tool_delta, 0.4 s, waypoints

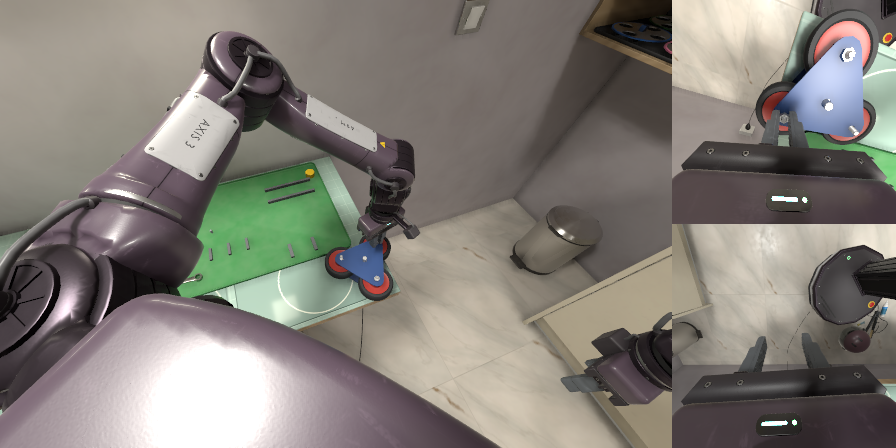R 408 502 55, -1 100 0, -91 0 -42, 50. L 109 619 389, 0 100 0, -84 0 -55, 12. Base. Head 30 54. Camera 1476, 0 81 58, 100 0 0

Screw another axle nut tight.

R500500500 L501500500500500505515 B500500500 E500500
